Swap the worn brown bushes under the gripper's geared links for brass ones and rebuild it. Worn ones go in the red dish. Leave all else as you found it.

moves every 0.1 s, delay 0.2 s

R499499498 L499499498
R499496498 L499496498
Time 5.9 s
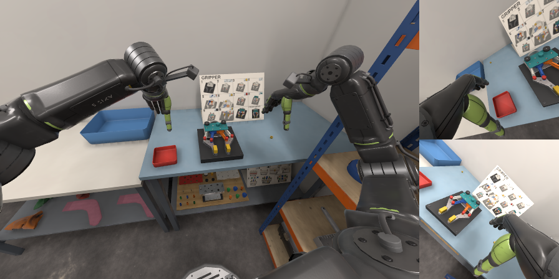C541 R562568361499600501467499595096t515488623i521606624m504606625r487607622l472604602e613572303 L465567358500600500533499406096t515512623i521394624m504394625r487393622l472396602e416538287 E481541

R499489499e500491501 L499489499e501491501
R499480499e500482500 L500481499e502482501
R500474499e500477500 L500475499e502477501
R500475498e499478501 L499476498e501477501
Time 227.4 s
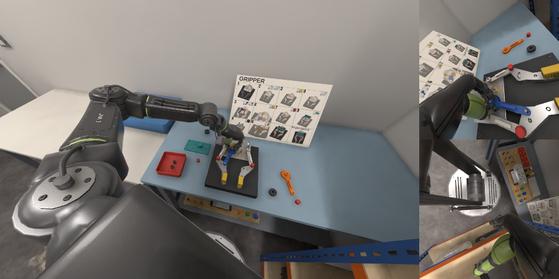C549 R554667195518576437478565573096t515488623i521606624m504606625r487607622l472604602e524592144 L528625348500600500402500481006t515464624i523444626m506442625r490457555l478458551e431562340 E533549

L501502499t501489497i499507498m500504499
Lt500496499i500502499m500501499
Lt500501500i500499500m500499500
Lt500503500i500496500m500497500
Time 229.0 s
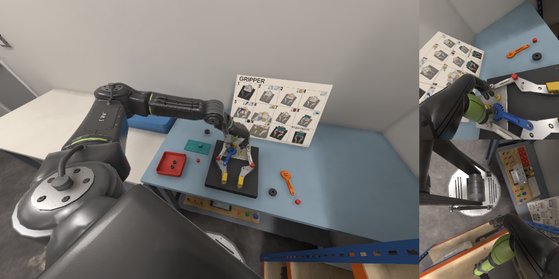C549 R554667195518576437478565573096t515488623i521606624m504606625r487607622l472604602e524592144 L534620345500600500404500472023t515472624i524434626m507435625r490459565l479460559e435561341 E533549

L549499481500479500500e561508505
L548499480500479500500e564508500
L548500480500479500500e565510494
L547499481500480500500e565508488
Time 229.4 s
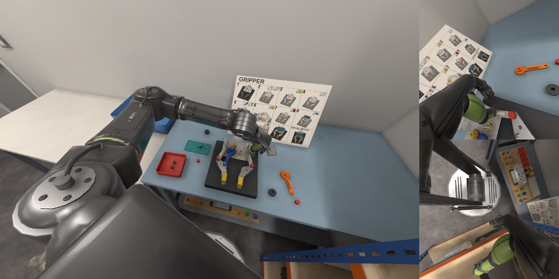C549 R554668195518576437478565573096t515488623i521606624m504606625r487607622l472604602e524592144 L555620337500600500417500444023t515472624i524434626m507435625r490460566l478461560e458565345 E533549

L547500480500480500500e565506482
L543504482500481500500e558506478
L538509484501483499500e549508476
L526517489501488499500e535511479
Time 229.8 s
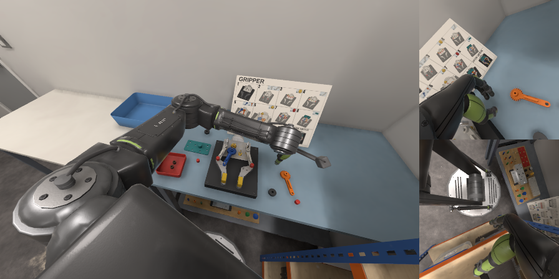C549 R554668195517576437478565573096t515488623i521606624m504606625r487607622l472604602e523592144 L577621329500600499440499420023t515472624i524434626m507435625r490460566l478461560e492569338 E533549

L515522493500493500500e519513485
L506521498500496500500e509510491
L502517500
L500510500
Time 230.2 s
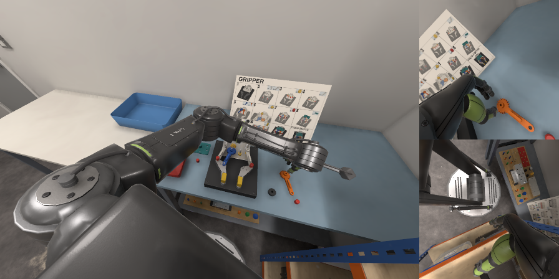C549 R554667195517576437478565573096t515488623i521606624m504606625r487607622l472604602e523592145 L585628325499600499451499413023t515472624i524434626m507435625r490460566l478461560e501573332 E533549

L499505500
hold
hold
hold
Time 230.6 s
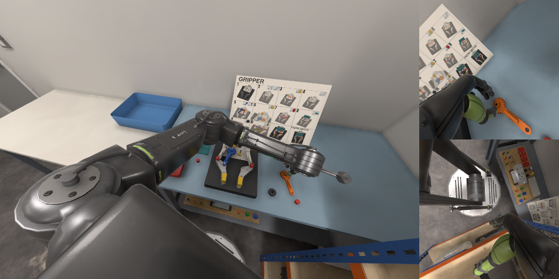C549 R554667195517576437478565573096t515488623i521606624m504606625r487607622l472604602e523592144 L586632325500600500452500412023t515472624i524434626m507435625r490460566l478461560e503575330 E533549

hold
hold
L498499501
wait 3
L499506498
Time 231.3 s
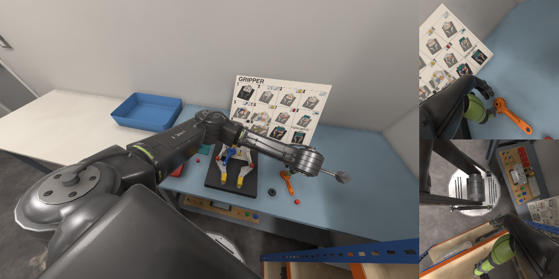C549 R554667195517576437478565573096t515488623i521606624m504606625r487607622l472604602e523592144 L585632325500600500452500412023t515472624i524434626m507435625r490460566l478461560e502575330 E533549

L499512496500501500500
L499512497
L499510500
L499507501
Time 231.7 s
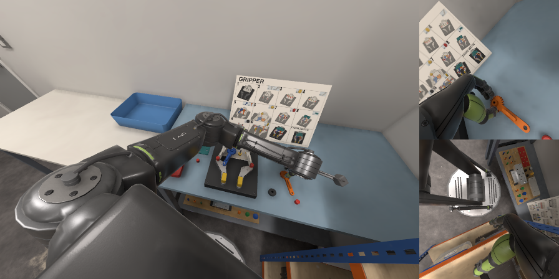C549 R554667195517576437478565573096t515488623i521606624m504606625r487607622l472604602e523592144 L585636324500600500451500413023t515472624i524434626m507435625r490460566l478461560e502577329 E533549

L499505500t500496500i500507499m500505500
hold
Lt500496500i500506500m500505500
Lt500501500i500500501m500505500
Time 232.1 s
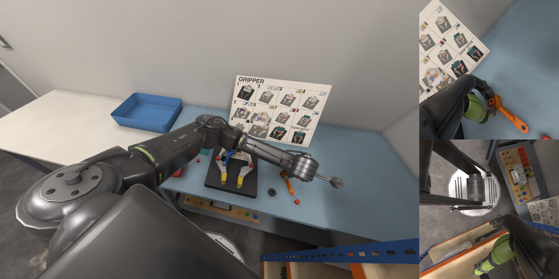C549 R554667195517576437478565573096t515488623i521606624m504606625r487607622l472604602e523592144 L585639324500600500451500413016t515470624i524440625m507439625r490460566l478461560e502579329 E533549

Li500499500m500505500
Lm500505500
Lt500495499i499504499m500501499
Lt500490498i499507499m499502498r500500497l501500498
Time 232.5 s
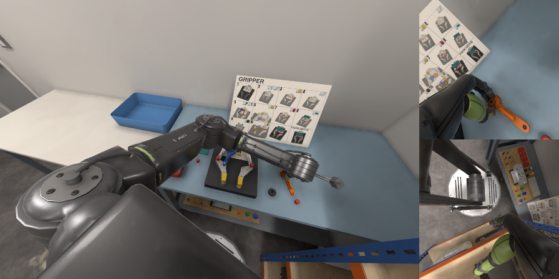C549 R554667195517576437478565573096t515488623i521606624m504606625r487607622l472604602e523592144 L585639324500600500451500413014t515471624i524440626m507444625r490460566l478461560e502579329 E533549

Lt501489497i499507498
L500497500t501491498m500503499r500500497l501499497
L500495501m500503499r500500497
L500490501i499505499r500500497l501500497
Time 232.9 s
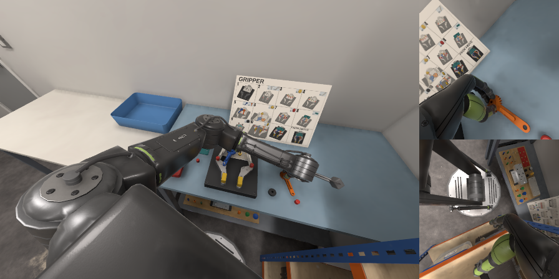C549 R554667195517576437478565573096t515488623i521606624m504606625r487607622l472604602e523592144 L585639324500600500451500413008t515467624i524443625m506444624r490460564l479461558e502579329 E533549

L499488500r500500497l500500498
L499492500i499506499m500504499r500500497l500500498
hold
Lt500491498i499506498r500499498l500499498
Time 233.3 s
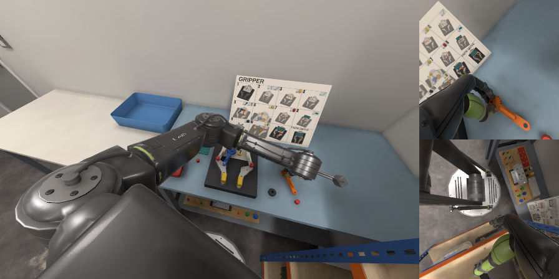C549 R554667195517576437478565573096t515488623i521606624m504606625r487607622l472604602e523592144 L585635324500600500451500413007t515466624i524443626m506445625r490460560l479460554e502577330 E533549

hold
L499497500
L499491500r500499498l500499499
L499484501
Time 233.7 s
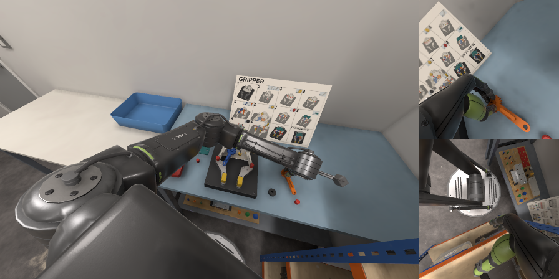C549 R554667195517576437478565573096t515488623i521606624m504606625r487607622l472604602e523592144 L585635324500600500451500413007t515467624i524444626m506445625r490459558l478459552e502577330 E533549

L497474502e499485506
L493467503t501490497r499498499l500499499e495482509
L484461507500501500500e486480514
L473462512e475481519
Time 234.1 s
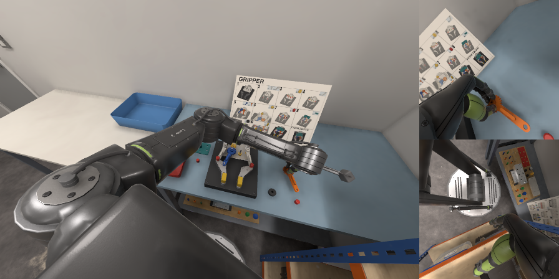C549 R554668195517576437478565573096t515488623i521606624m504606625r487607622l472604602e523592144 L584625325500600500451500413007t515467624i524444626m506445625r490458556l478458551e501572332 E533549

L461475519500501500500e462486522
L452491523500502500500t501489496i498507497m500504498
L449498525499502500500t502487496i498508497m500505498
L448500524499502501500
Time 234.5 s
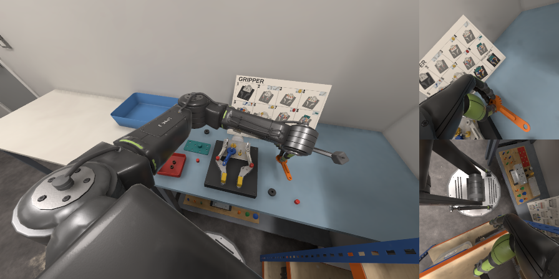C549 R554667195517576437478565573096t515488623i521606624m504606625r487607622l472604602e523592145 L571614331500600500450501414007t515466624i524444626m506445625r490457556l478458551e491566339 E533549

L452500523t501489497i499507498m499504498e445496510
L456500521500502500500t501491498i499506498m499503499e449495505
L463501517m500503498e457497501
L469504514t501491497e464498499
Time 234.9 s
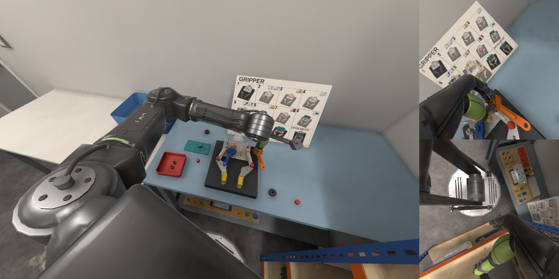C549 R554667195517576437478565573096t515488623i521606624m504606625r487607622l472604602e524592144 L550614341500600500447500415007t515466624i524444626m506445625r490457556l478458551e468566345 E533549

L479508510
L488511506500501501500
L495509503
L500505501
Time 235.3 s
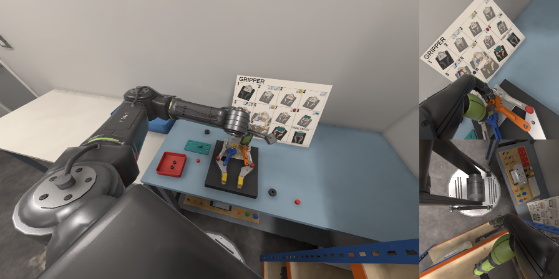C549 R554667195517576437478565573096t515488623i521606624m504606625r487607622l472604602e524592144 L538616346501600500446500416007t515467624i524444626m506445625r490457556l478458551e452565345 E533549

L501501500
hold
hold
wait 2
L502500499
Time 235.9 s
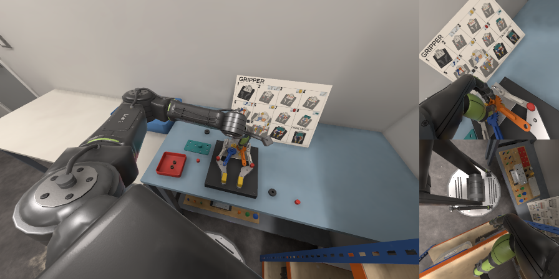C549 R554667195517576437478565573096t515488623i521606624m504606625r487607622l472604602e524592144 L538618347500600500446500416007t515467624i524444626m506445625r490457556l478458551e450566344 E533549

hold
Lm500502499
hold
hold
L500501499500499500500
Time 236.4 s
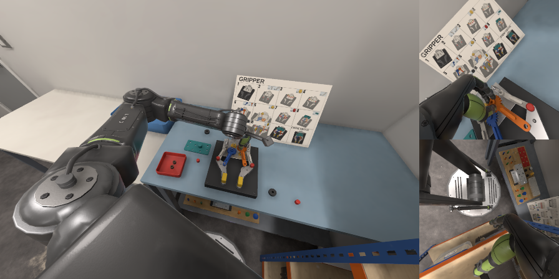C549 R554667195517576437478565573096t515488623i521606624m504606625r487607622l472604602e524592144 L538619346500600500446500416007t515467624i524444626m507445625r490457556l478458551e451566344 E533549

L500503499500498500500
L500503499500498500500
L500502500
L500502500
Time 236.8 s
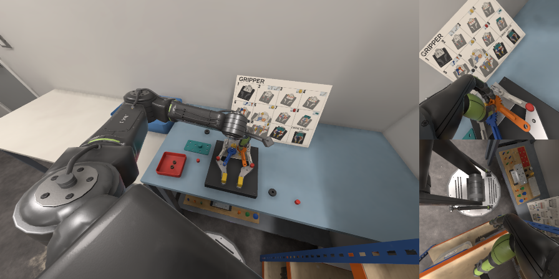C549 R554667195517576437478565573096t515488623i521606624m504606625r487607622l472604602e524592144 L538619346500600500447500415007t515467624i524444626m507445625r490457556l478458551e451567344 E533549

L500502500
L500502500
L500502500i498507497
hold
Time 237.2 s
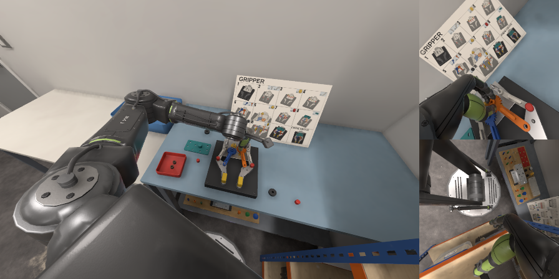C549 R554667195517576437478565573096t515488623i521606624m504606625r487607622l472604602e524592144 L538621346500600500448500415007t515467624i524444626m507445625r490457556l478458551e451568344 E533549

hold
hold
hold
hold
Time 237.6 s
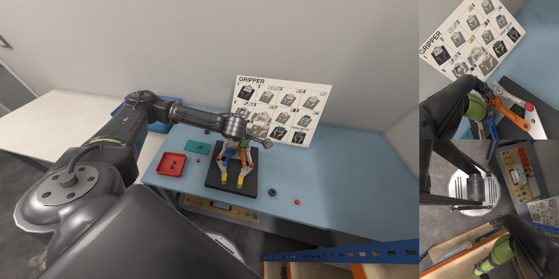C549 R554667195517576437478565573096t515488623i521606624m504606625r487607622l472604602e524592144 L538621346500600500448500415007t515467624i524444625m507445625r490457556l478458551e451568344 E533549

L501501500
L501503500
L500503500
L500503500
hold
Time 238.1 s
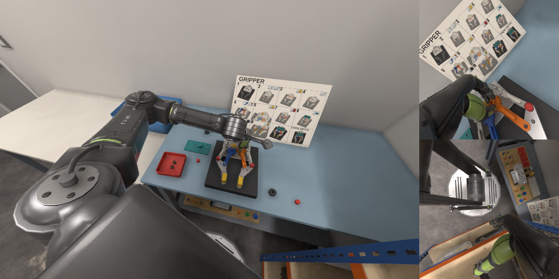C549 R554667195517576437478565573096t515488623i521606624m504606625r487607622l472604602e524592144 L538622346500600500448500415007t515467624i524444625m507445625r490457556l478458551e451568344 E533549

hold
hold
L501501499
L501502499
L500504500
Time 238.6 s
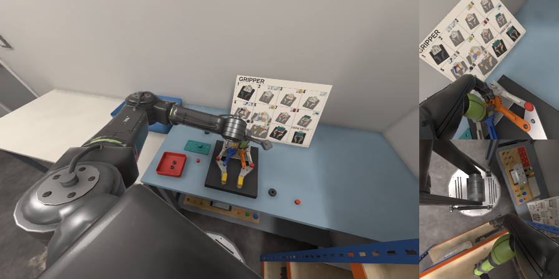C549 R554667195517576437478565573096t515488623i521606624m504606625r487607622l472604602e524592144 L538623346500600500448500415007t515467624i524444625m507445625r490457556l478458551e451569344 E533549

L500504500
L500503500
L501502500
hold
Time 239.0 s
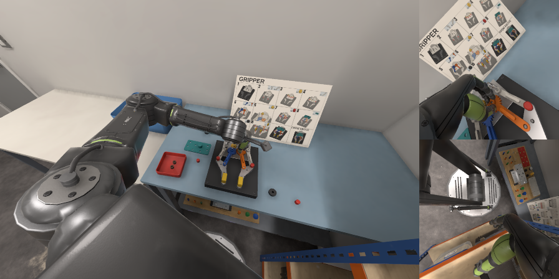C549 R554667195517576437478565573096t515488623i521606624m504606625r487607622l472604602e524592144 L538625346500600500448500415007t515467624i524444625m507445625r490457556l478458551e451570344 E533549

hold
hold
L500501499
L500502499
L500502500
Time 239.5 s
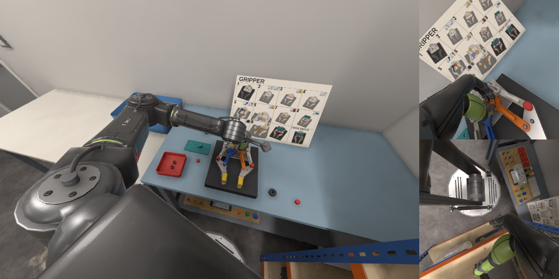C549 R554667195517576437478565573096t515488623i521606624m504606625r487607622l472604602e524592144 L538625346500600500448500415007t515467624i524444625m507445625r490457556l478458551e451570344 E533549

L501502500t502493498i499505498m500501500
Lt501498499i500502499
Lt500501500i500499500m500499500
Lt500503500i500497500m500497500
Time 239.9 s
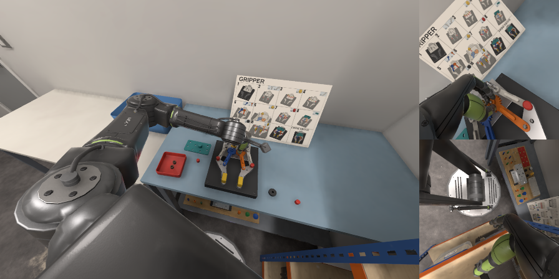C549 R554667195517576437478565573096t515488623i521606624m504606625r487607622l472604602e524592144 L538626346500600500448500415008t515467624i524444625m507444625r490457556l478458551e451571344 E533549

Lt500505500i500495500m500494500
Lt500506500i500491500m500490500r500502504l501502503
Lt500502500i500494500m500493500r500501504l501503504
Lm500497500r500502507l500501503
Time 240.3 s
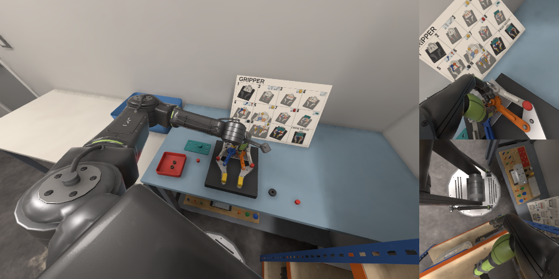C549 R554667195517576437478565573096t515488623i521606624m504606625r487607622l472604602e524592144 L538626346500600500448500415017t515471624i524440625m507440625r490457556l478458551e451571344 E533549

Ll500500502
L499499499r500500503l500500502
L499498499r500500502
L499493499r500500502l500500502
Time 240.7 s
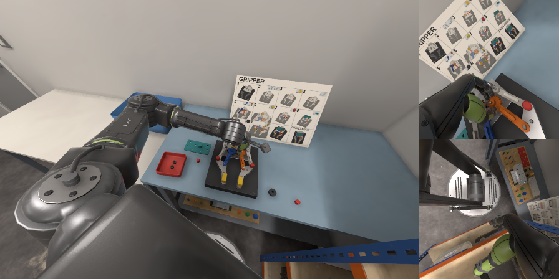C549 R554667195517576437478565573096t515488623i521606624m504606625r487607622l472604602e524592144 L538626346500600500448500415023t515472624i524435625m507435625r490460563l478460555e451571344 E533549

L498487499500502500500t500505500i500494500m500494500
L490484499500508500500r500500502l501500502
L478485498500516500500
L464491497500525500500
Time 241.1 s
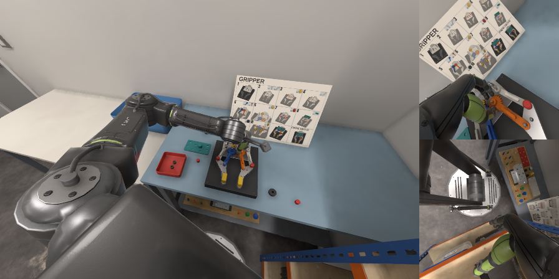C549 R554667195517576437478565573096t515488623i521606624m504606625r487607622l472604602e524592144 L537623346500600500445500416028t515475624i524432625m507431625r490460565l478460557e448568344 E533549

L454496497500531500500l500501501e435479480
L451499496500534500500e434479473
L452499496500534500500e444480470
L457499496499531500500
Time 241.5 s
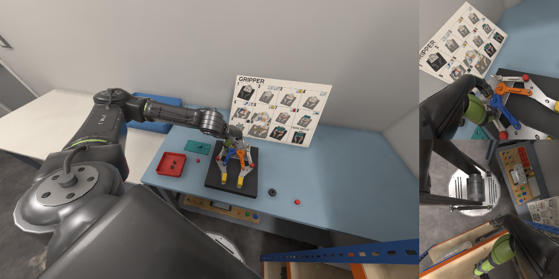C549 R554667195517576437478565573096t515488623i521606624m504606625r487607622l472604602e524592144 L523620345500600500421500438033t515477624i524429625m507429625r490460566l479460559e429563339 E533549

L461499498499528500500
L464503498500527500500
L464510498500527501500
L469517498499523500500
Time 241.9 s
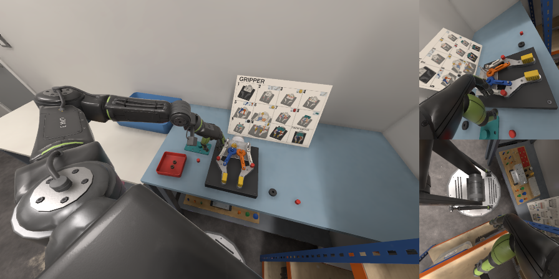C549 R554667195518576437478565573096t515488623i521606624m504606625r487607622l472604602e524592144 L502619343500600500401500486033t515477624i524429625m507429625r490460567l478461559e406555324 E533549

L480523498499515500500
L490525499500508501500
L496521500500504501500
L500515500500502500500
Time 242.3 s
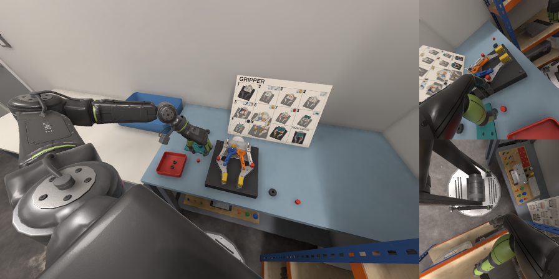C549 R554667195518576437478565573096t515488623i521606624m504606625r487607622l472604602e524592144 L491626342501600499401501513033t515477624i524429625m507429625r490460567l478461559e403556321 E533549

L501509500
hold
L501500500
hold
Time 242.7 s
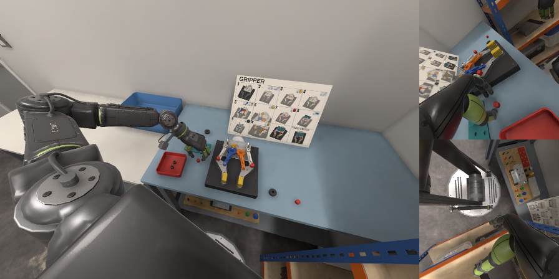C549 R554667195518576437478565573096t515488623i521606624m504606625r487607622l472604602e524592144 L489633342500600500401500517033t515477624i524429625m507429625r490460567l478461559e404557322 E533549

L501500500
hold
L501501500
L501504500
L501508501
L501511501
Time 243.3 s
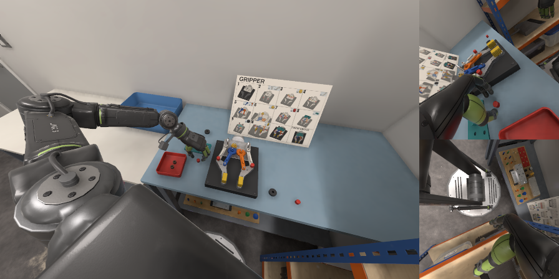C549 R554667195518576437478565573096t515488623i521606624m504606625r487607622l472604602e524592144 L489634341500600500401500517033t515477624i524429625m507429625r490460567l478461559e404557322 E533549

L501511501
L501508501
L501505500t500496500i500504500m500504500
hold
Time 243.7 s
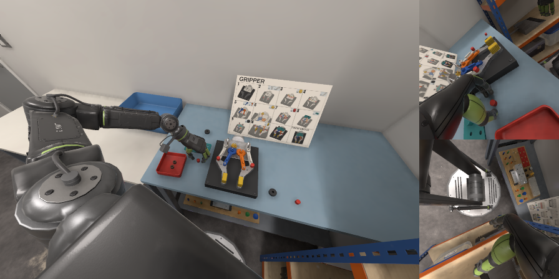C549 R554667195518576437478565573096t515488623i521606624m504606625r487607622l472604602e524592144 L489638342500600500401500517033t515477624i524429625m507429625r490460567l478461559e405558323 E533549

Lt500496500i500504500m500504500
Lt500497500i500504500m500504500
Lt500497500i500504500m500504500
Lt500497500i500504500m500504500
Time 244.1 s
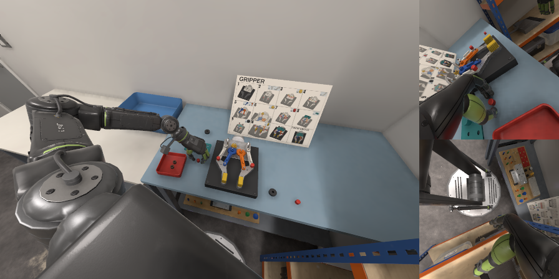C549 R554667195518576437478565573096t515488623i521606624m504606625r487607622l472604602e524592144 L489639342500600500401500517026t515473624i524433625m507433625r490460567l478461559e405559323 E533549

Lt500497500i500504500m500504500
Lt500497500i500504500m500504500
Lt500497500i500505500m500505500
Lt500502500i500505500m500505500
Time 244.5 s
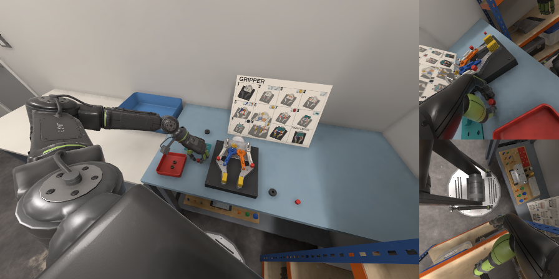C549 R554667195518576437478565573096t515488623i521606624m504606625r487607622l472604602e524592144 L489639342500600500401500517017t515470624i524438625m507438625r490460567l478461559e405559323 E533549

Li500505500m500505500
Li499505500m500499500
Li499505500
Lt500495499i499501499m499502499r500500499
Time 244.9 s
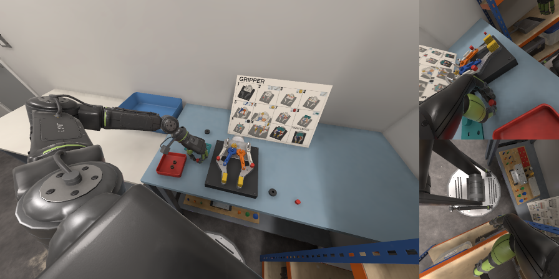C549 R554667195518576437478565573096t515488623i521606624m504606625r487607622l472604602e524592144 L489639342500600500401500517012t515471624i524445625m507444625r490460567l478461559e405559323 E533549

Lt501490498i499502498m499506498r500500497l501500498
Lt501492499i500501499m500505499
L502499500i500503499r500500497l501499497
L502496500t500493498i499504498m500504498r500500497
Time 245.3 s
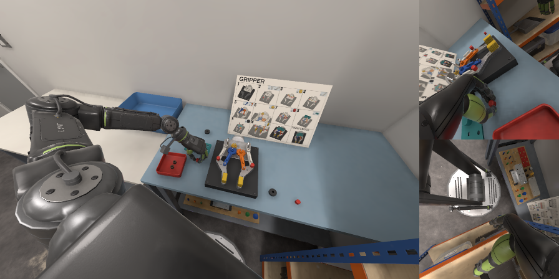C549 R554667195518576437478565573096t515488623i521606624m504606625r487607622l472604602e524592144 L489639342500600500401500517010t515469624i523446625m506444625r490460565l478461559e405559323 E533549

L501493500t500491497i499505498m499505498r500500497l501499498
L501490501r500500497l500500498
L501490500i499504499r500500497l500500498
Ll500500498
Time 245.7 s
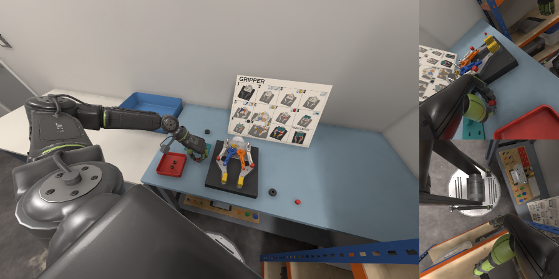C549 R554667195518576437478565573096t515488623i521606624m504606625r487607622l472604602e524592144 L489638342500600500401500517009t515469624i524446625m506444625r490460562l479460555e405558323 E533549

Lr500499497l500499498
hold
hold
Lr500499499l500499499
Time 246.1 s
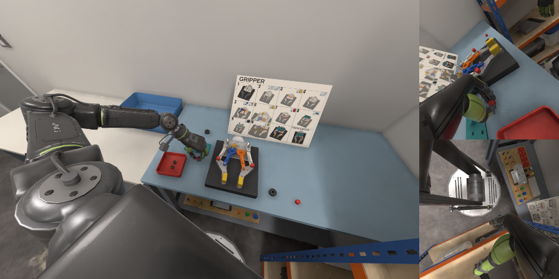C549 R554667195518576437478565573096t515488623i521606624m504606625r487607622l472604602e524592144 L489636342500600500401500517008t515468624i524446625m506444625r490458557l478458551e404558322 E533549

hold
L502499501
Lr500499499
hold
L502500500
hold
L501499500
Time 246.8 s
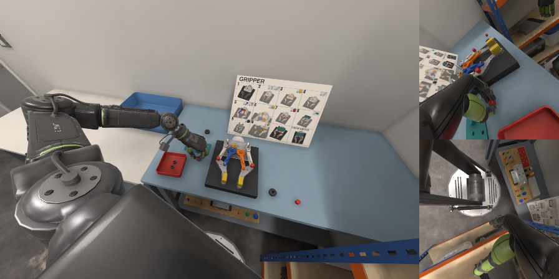C549 R554667195518576437478565573096t515488623i521606624m504606625r487607622l472604602e524592144 L489636342500600500401500517008t515468624i524446625m506444625r490457556l478458551e404558322 E533549

L501494500
L502487500
L504478499
L508471497
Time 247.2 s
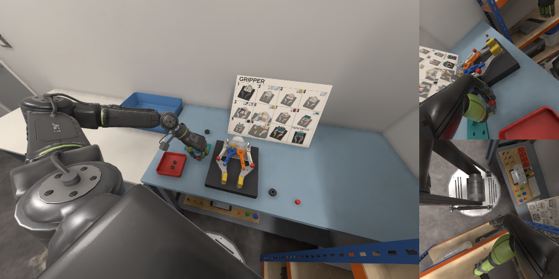C549 R554667195518576437478565573096t515488623i521606624m504606625r487607622l472604602e524592144 L490634342500600500401500517008t515468624i524446625m506444625r490457556l478458551e404558322 E533549

L519470493
L533474487e514497515
L542484484e523500522
L544493484t500493498m500506497e529501525
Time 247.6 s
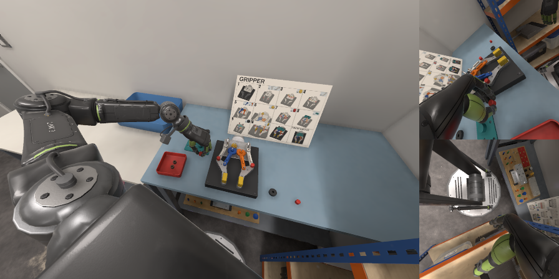C549 R554667195518576437478565573096t515488623i521606624m504606625r487607622l472604602e524592144 L495623340500600500401500517008t515468624i524446625m506444625r490457556l478458551e404556322 E533549

L539499485e530505522
L533501486e526504518
L525503489
L518504493
